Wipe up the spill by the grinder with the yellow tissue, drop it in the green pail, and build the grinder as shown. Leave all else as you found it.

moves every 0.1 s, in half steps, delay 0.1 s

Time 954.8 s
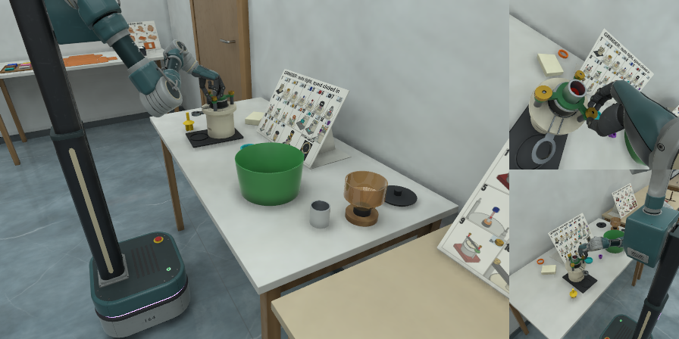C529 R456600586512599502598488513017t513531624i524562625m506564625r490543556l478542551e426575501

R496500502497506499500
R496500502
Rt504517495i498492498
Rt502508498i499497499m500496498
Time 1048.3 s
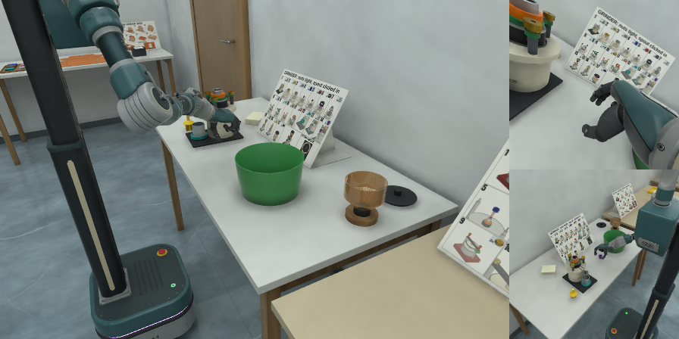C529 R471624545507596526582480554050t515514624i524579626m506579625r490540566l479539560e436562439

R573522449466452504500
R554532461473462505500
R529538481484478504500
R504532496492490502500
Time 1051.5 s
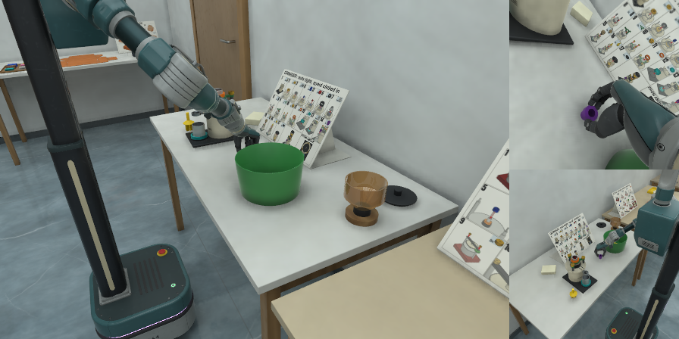C529 R486641534500600500556500583026t515525624i524567625m506568625r490541558l479540552e454550445

R491456505500496500500e515472486
R471438513500486500500
R446434523500478500500r500501499l500501499
R425438534500474500500
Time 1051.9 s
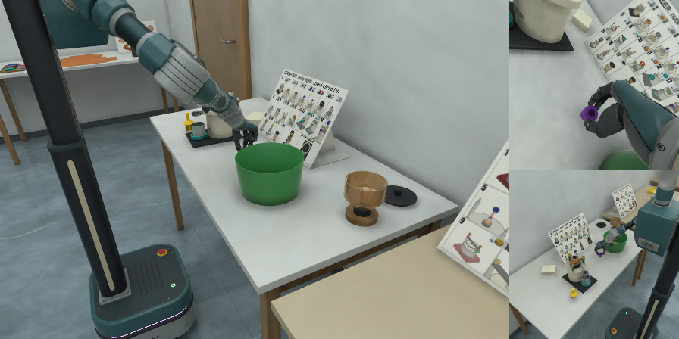C529 R482631536500600500550500587026t515525624i524567625m506568625r490541557l478541552e457544442

R412448538500472500500t502517496i498491498m500493498r500501499
R405452544500470500500t502518495m500492497r500501499
R408454549501470502500
R413454558499470503500t502518495i499490497e523496537
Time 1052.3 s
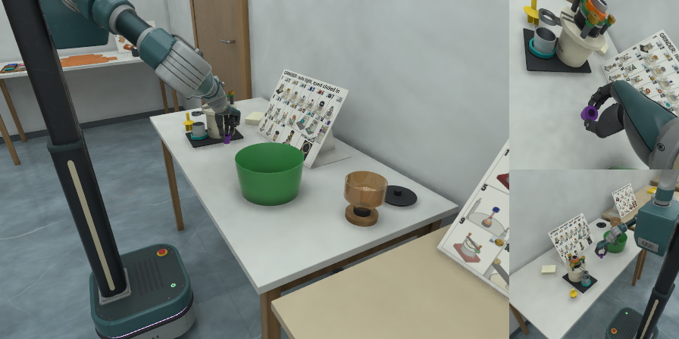C529 R464620544501600500531499595026t515526624i524567625m506568625r490543556l478542551e458543444

R421454565498470501500e529498553
R431454576500470500500t502519494i499489497m499491497e532500567
R439456583500470500500
R447456590500470500500
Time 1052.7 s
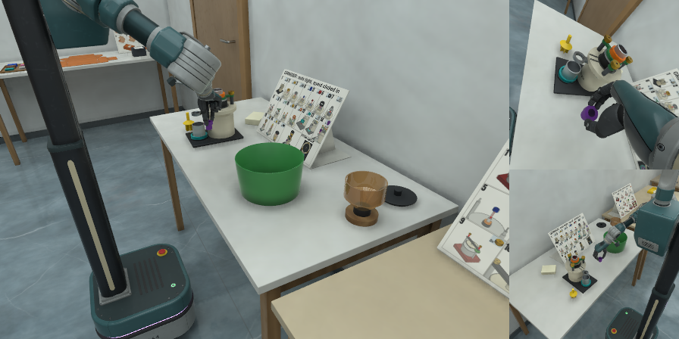C529 R450612556500600500513500599026t515526624i524566625m506567625r490543556l478542551e463543453

R453458593498470501500
R459458597501470502500
R465462599501472502500
R465478594500474500500e512480604
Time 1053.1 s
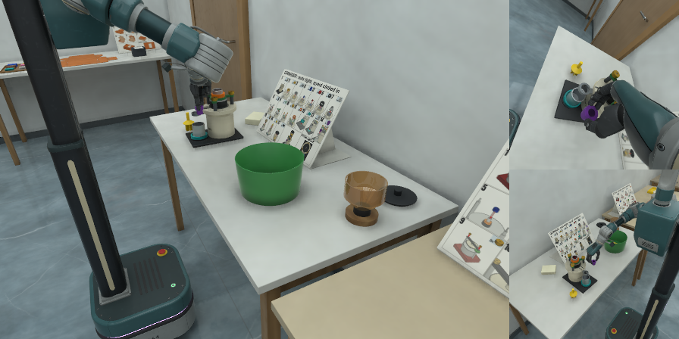C529 R440602578500600500488500599026t515526624i524566625m506567625r490543556l478542551e470542479

R468496583500476500500t502520494i498489497
R480518553500482500500
R490532521
R496526502502496499500
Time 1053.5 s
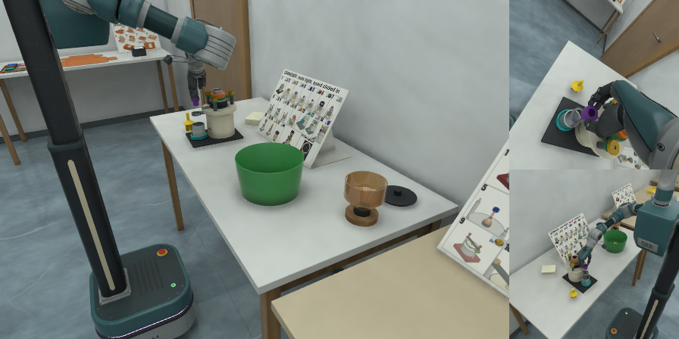C529 R435603592500600499473501596026t515526624i524567625m506567625r490543556l478542551e469541493

Rt502514497i498492498m500494498
hold
R498500501
hold
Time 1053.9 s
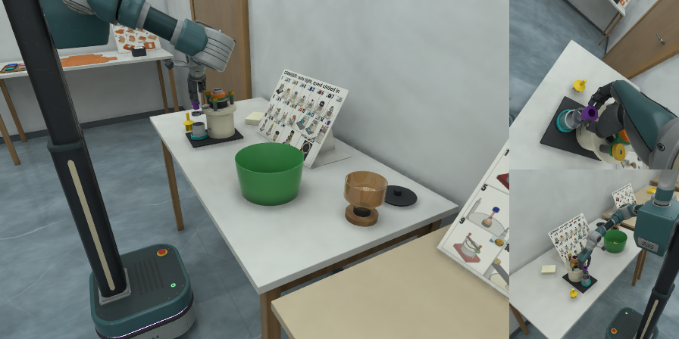C529 R435605592500600500472500596026t516525624i524567625m506567625r490543556l478542551e469541493

R494506501
R490510498
R491512500
R496512500
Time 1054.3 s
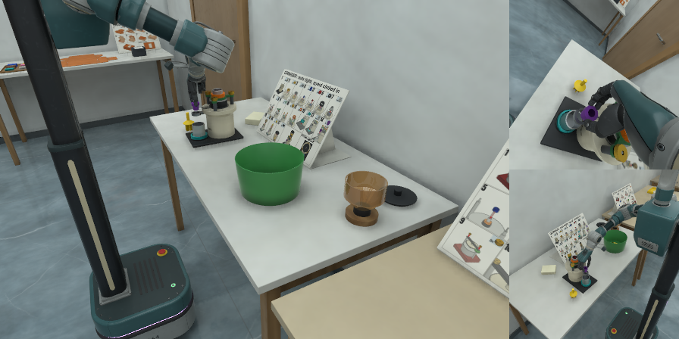C529 R434606592500600500472500596026t516525624i524567625m506567625r490543556l478542551e468543493

R497512499
R497512499
R498512501
R498512501
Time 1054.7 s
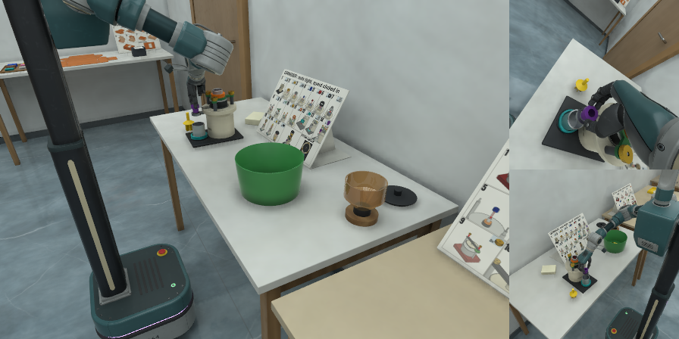C529 R434609592500600500472500596026t516525624i524567625m506567625r490543556l478542551e468544493

R496508502
hold
hold
hold
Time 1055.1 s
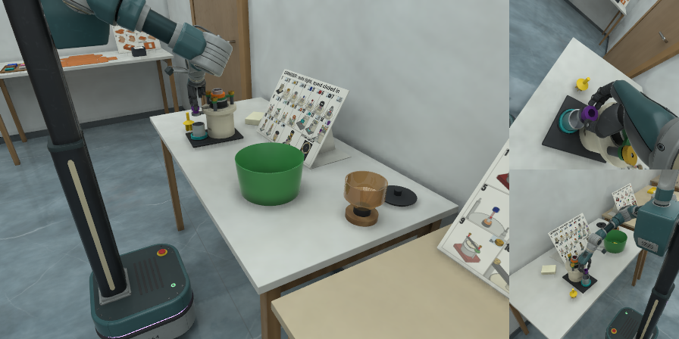C529 R433611592500600500472500596026t516525624i524567625m506567625r490543556l478542551e467544493

R497512499
R497522499
R498518501
hold
R496500502
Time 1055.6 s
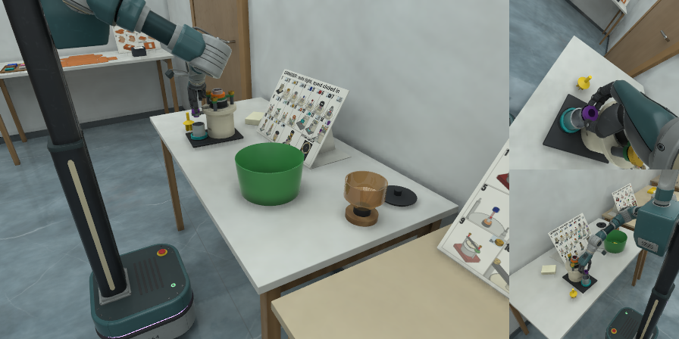C529 R434614592500600500472500596026t516525624i524567625m506567625r490543556l478542551e466546493

Rt500514496m501494498
hold
hold
R497502499
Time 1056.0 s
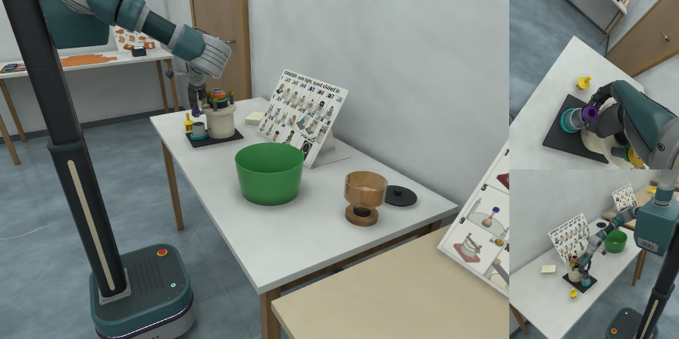C529 R434614592500600500472500596026t515525624i523566625m507567625r490543556l478542551e466546493

hold
hold
Rt502517496i499491498m499493498
hold
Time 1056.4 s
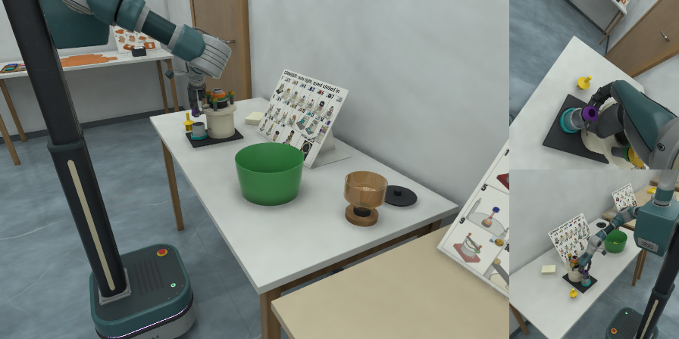C529 R433614592500600500472500596026t515525624i524566625m506567625r490543556l478542551e466546493

Rt503518495
R498504501t504526492i498486496m500488496
R498506501t504527491i498485495m500488495
R496510500t503528491i498484495m500487495
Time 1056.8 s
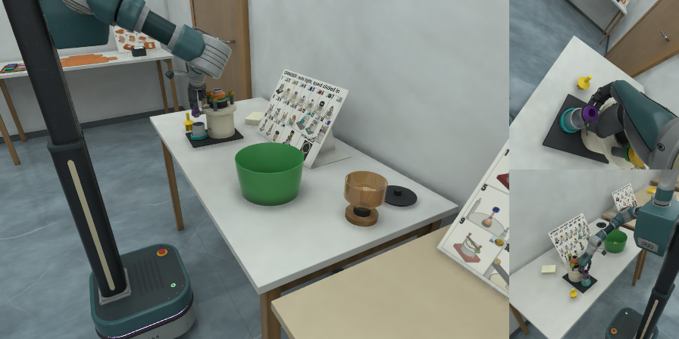C529 R434614592500600500472500596025t515526624i524566625m506567625r490543556l478542551e466546493

R496512500
hold
hold
R496506500
R496500500
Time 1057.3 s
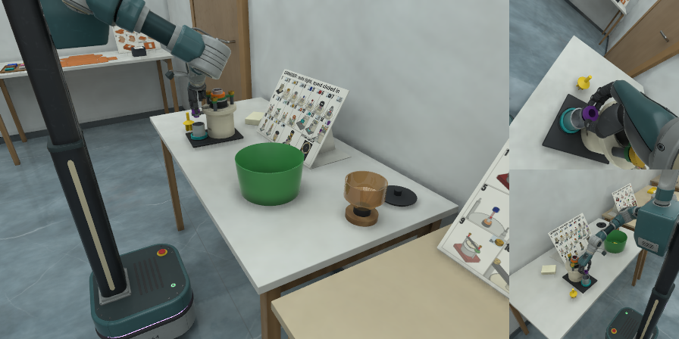C529 R434614592500600500472500596025t515525624i524565625m506566624r490543556l478542551e466546493

R496496500t504529490i497486496
R496494500
R496494500
Rt504526491i498486495m500489496
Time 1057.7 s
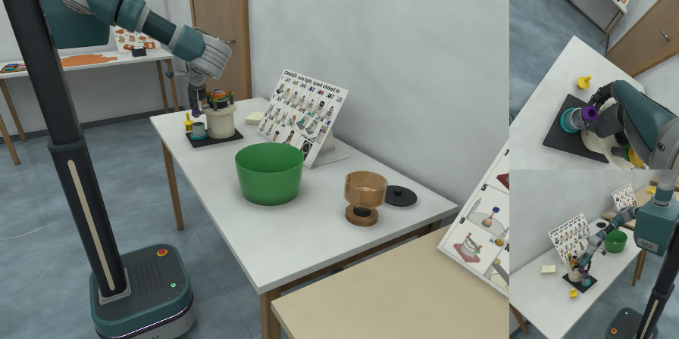C529 R434614592500600500472500596025t515526624i524566625m506567625r490543556l478542551e466546493

Rt504528490i498485495m500488495
hold
Rt503522494i498489497m500490497
R496498500t501508498i499496499m500497499
R496500500t500499500i500501500m500501500
Rt500499500i500501500m500501500
Rt500499500i500502500m500502500
Rt501498500i500502500m500502500
R498496501t501495500i500506500m500505500r500499501l500499501
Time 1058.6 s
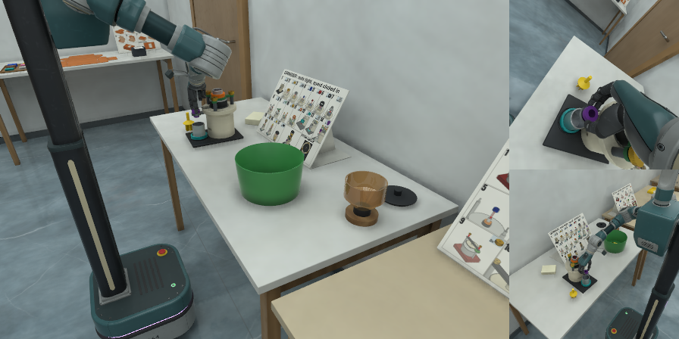C529 R433614592500600500472500596030t514523624i524568626m506570625r490543556l478542551e466546493

R498484501t501494500i500507500m500507500r500497503l500500503
R498474501t500496500m500505500r500498506l500499504
R500470500m500502500l501498506
R498470501r500500503
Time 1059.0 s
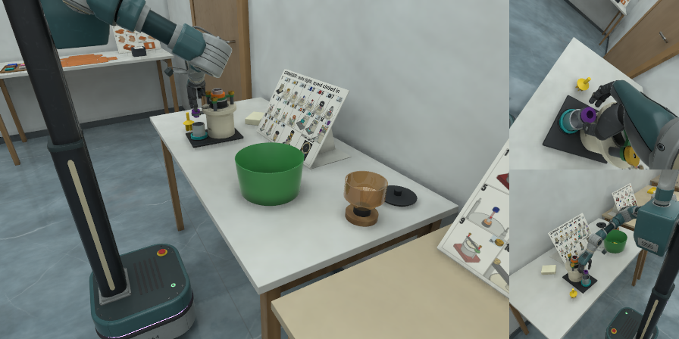C529 R433610592500600500472500596042t515518624i524575626m506576625r490540560l478541554e467544493

R499480503r500500502l500500502
Rr500500502l500500502
Rr500500502
Rr500500502
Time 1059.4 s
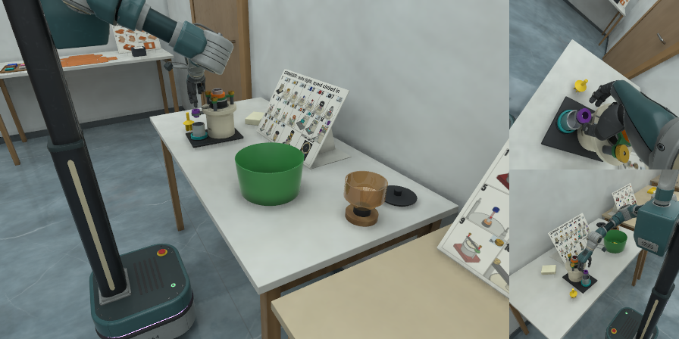C529 R434607592500600500472500596043t515518624i524575626m506576625r490540563l478540558e468543493

Ri500501500r500500502
Rt500494501i500509499m500503500r500500502
Rt498476500i499527496m500516499r499502516l501498505
Rt499461493i498543488m499535494r497524542l499506529
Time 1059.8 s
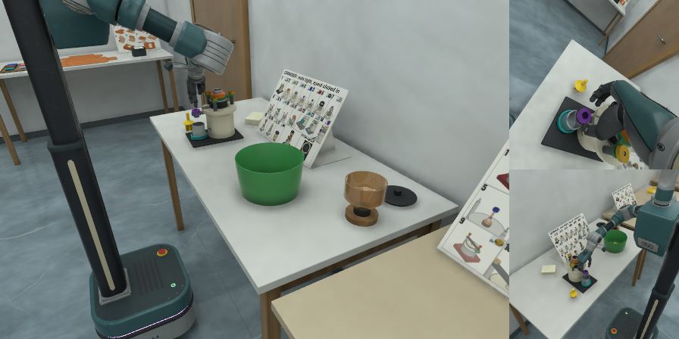C529 R434607592500600500472500596059t515509626i524586625m506581625r490540569l478539560e468543493

Rt500459485i497541484m498542487r496564545l495539545
Rt499470483i498524487m498536485r498587520l488577525
Rt500483487i499513491r500566497l491577495
Rt501493493m499510494l497543483
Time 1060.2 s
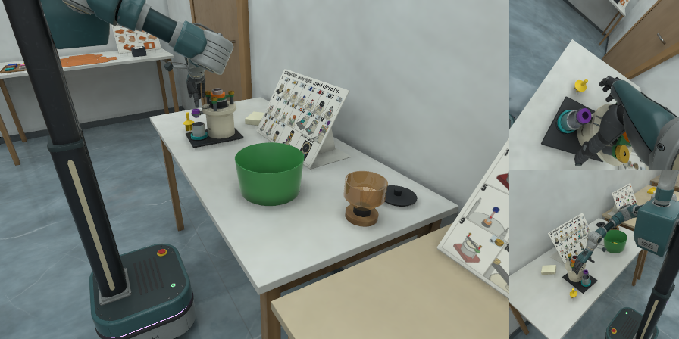C529 R434607592500600500472500596096t514466609i521627609m504627611r487622610l469609598e468543493

Rm500504497r501509495l502513488
R497496499500502500500t501503503i500498502m500497503r500498502l503499501
R499478498500506500500t500504505i500495505m500495505r500496504l502499502
R503456496500512500500t500504504m500495504r500495504l501499501e512482492
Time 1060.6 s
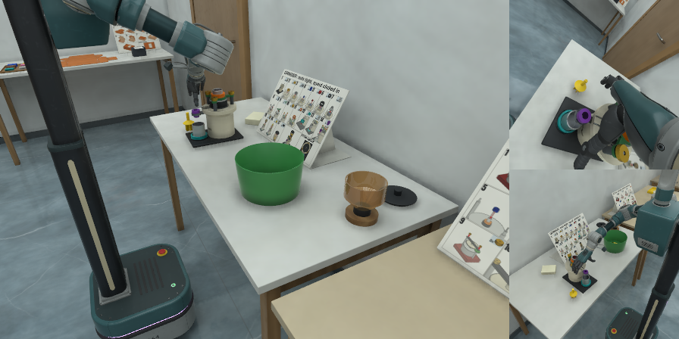C529 R434605592500600500474500597096t515466610i521628609m504627612r487627608l471620589e468543492

R511434486500520500500t500505503i500494504m500494504r500495504l501498502
R523422470500526500500t500504503i500495504m500496503r500496503
R544432449500528500500t500503502
R558452433500530500500i500501500m500501500
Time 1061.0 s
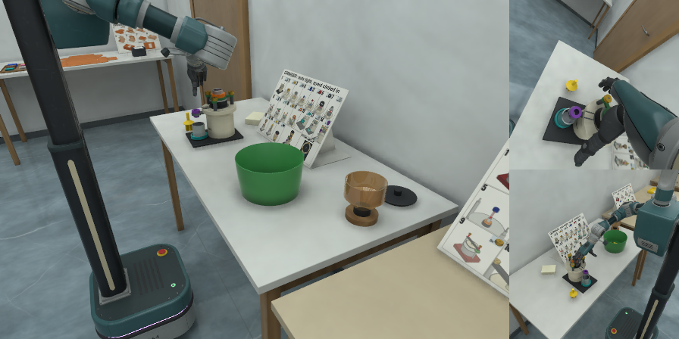C529 R439591586500600501491499600096t515472614i521622614m504622616r487622612l472617593e472538484

R567480421497530499500t500503501i500497501m500498501
R570500417497530499500t500499500i500499500m500499500
R569516416500530500500t499500500e489486403
R567522416500532500500t500499500m500501500
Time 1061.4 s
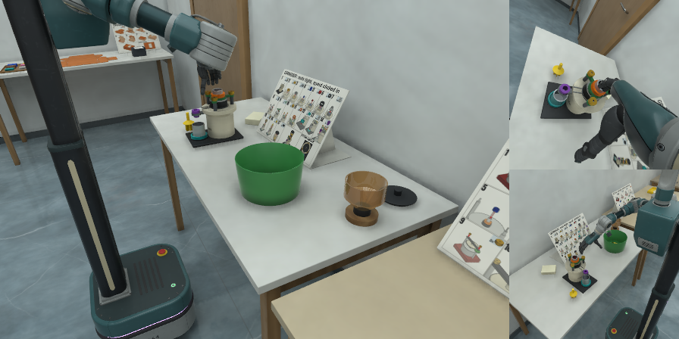C529 R454589568500600501513499599096t515472614i521620615m504621616r487622612l472617593e471535463

R568524418500532500500
R567526419497530499500
R568526418497530499500
R568526418499530498500
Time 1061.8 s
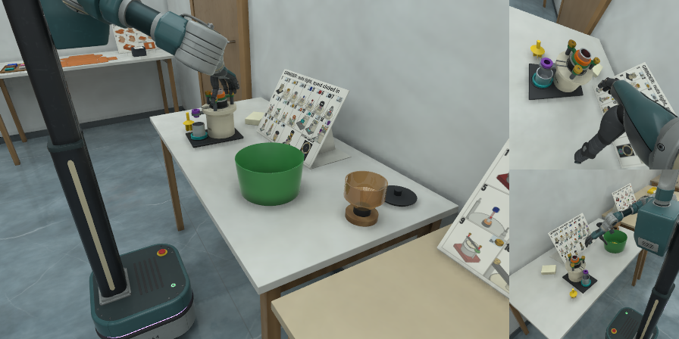C529 R469595550500600500535500594096t515473615i521620615m504622616r487622612l472617593e466532446

R568526418500530500500
R568526418500530500500e473478442
R570526417499532498500e475476450
R568524418499532498500
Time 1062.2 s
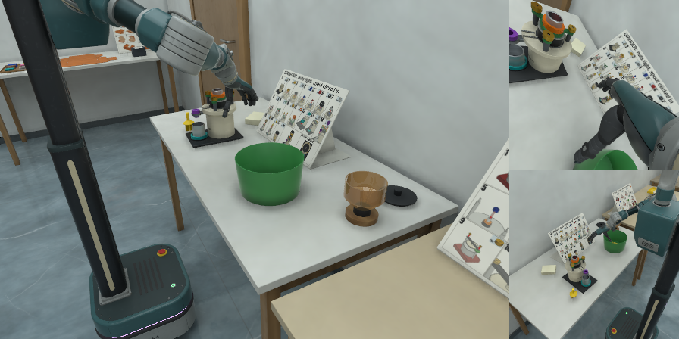C529 R485600533500600500555500583096t515473614i521620615m504622616r487622612l472617593e460528433

R564524423500530500500
R559522430500526500500
R547516442499520498500
R534510460499514498500
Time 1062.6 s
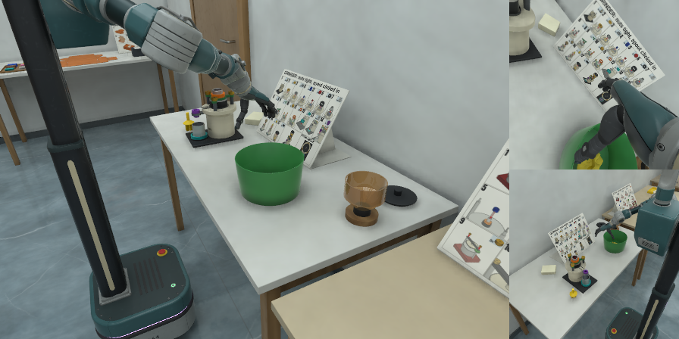C529 R498605518499600500570500571096t515473614i521620615m504622616r487622612l472617593e456526427

R515506481499508498500
R502502495
hold
hold
hold
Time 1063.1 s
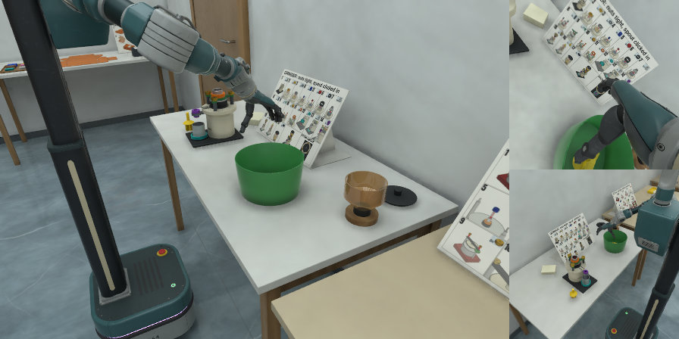C529 R500606515500600500572500569096t515473615i521620615m504622616r487622612l472617593e455526426

B501500500
B508500500
B519500501
B531500502
B538500503
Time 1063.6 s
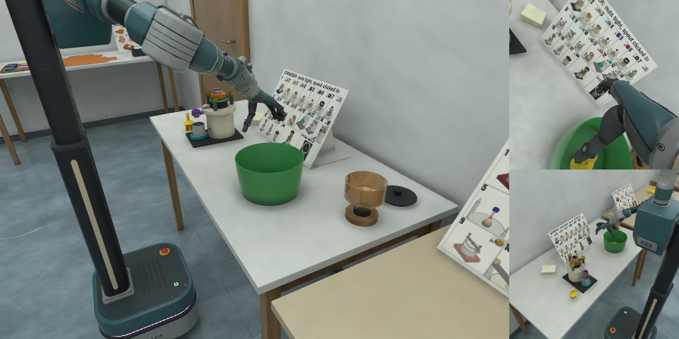C529 R505605518500600500572499569096t515473614i521620615m504622616r487622612l472617593e461526429

B538500503
B531500503
B518500501
hold
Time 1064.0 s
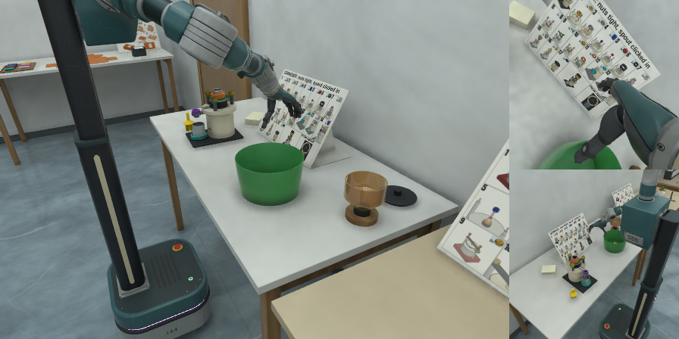C529 R519606526500600500572500570096t515473615i521620615m504622616r487622612l472617593e474526436

hold
hold
hold
hold
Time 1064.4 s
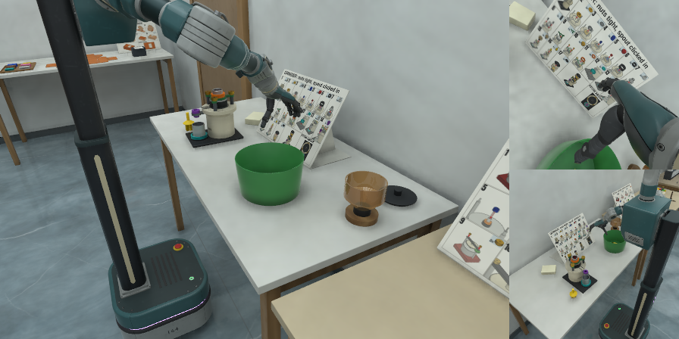C529 R517606524500600500572500570096t515473614i521620615m504622616r487622612l472617593e473526435

hold
hold
hold
R507498483500510500500
